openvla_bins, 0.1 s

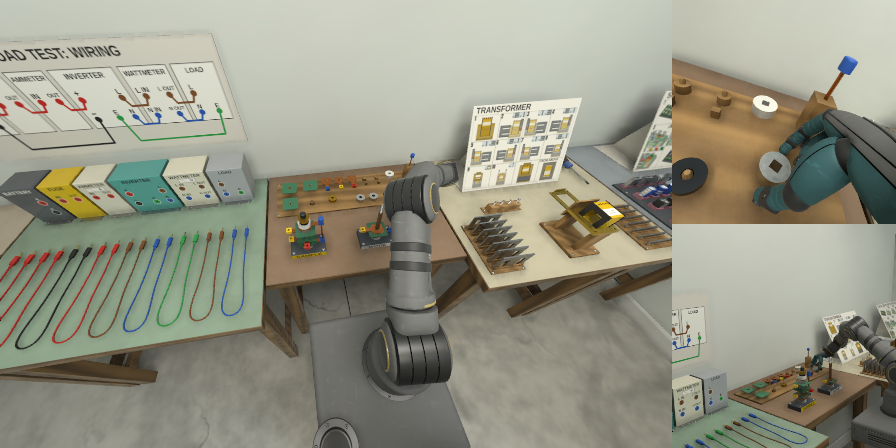R 259 -138 865, -39 51 77, 19 -77 60, 28, tips 13 11 105, 13 67 105, 6 37 63. Base. Head -10 52. Camera 613, 0 -61 -79

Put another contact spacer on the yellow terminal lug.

128 128 128 128 128 128 88 128 128 128 128 128 128 128 128 128 128 128 128 128 128
